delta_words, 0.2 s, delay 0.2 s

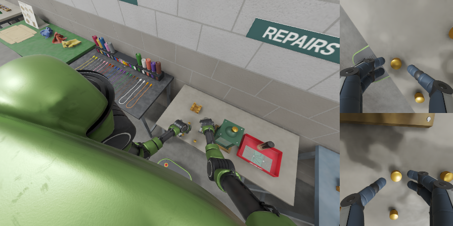R 289 979 368, -3 100 -7, -42 -7 -90, 41, tips 0 -29 146, 12 29 146, -12 29 146. L 120 979 325, -7 100 -3, 92 7 39, 44, tips 0 30 146, 12 -30 146, -12 -31 147. Base. Camera 1018, 0 88 48, 100 0 0

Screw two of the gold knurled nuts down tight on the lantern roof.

R right 2 down 20 near 1 tipaway 0 close 23t500512500i500490500m500488500 L left 1 down 21 near 1 tipaway 0 close 23t500489499i500510500m500510500 B500500500
